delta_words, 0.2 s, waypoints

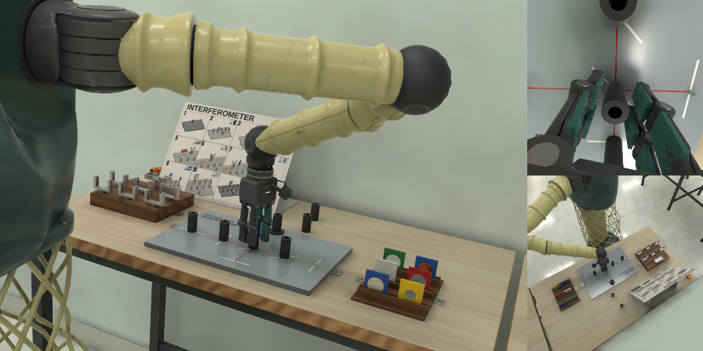R 26 549 1377, 0 100 0, -66 0 -75, 34. Base. Camera 590, 2 28 96, 100 -9 0

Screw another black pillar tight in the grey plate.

R right 0 ccw 25 B500500500
